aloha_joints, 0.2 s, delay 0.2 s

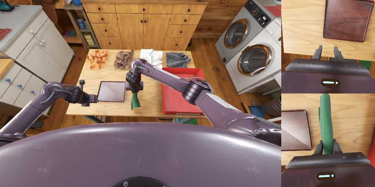R joints 51 5 -71 71 -81 -49 142, 471 41 85, 18 1 -98, 2 -100 0, 31. L joints -12 57 -6 117 -70 -42 102, 382 320 103, 26 0 -97, 0 -100 0, 39. Torso joints 845. Base. Head 0 63. Camera 119 3 736, 45 0 -89, 0 -100 0
[-0.210, 0.991, -0.100, 2.039, -1.219, -0.740, 1.782, 0.36, 0.895, 0.094, -1.233, 1.246, -1.410, -0.859, 2.476, 0.28, 0.845, 0.000, 0.000, 0.000, -0.001, 1.100]

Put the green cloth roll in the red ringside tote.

[-0.209, 0.991, -0.100, 2.041, -1.220, -0.741, 1.784, 0.36, 1.101, 0.181, -1.412, 1.416, -1.467, -0.630, 2.626, 0.25, 0.845, 0.000, 0.000, 0.000, 0.000, 1.099]
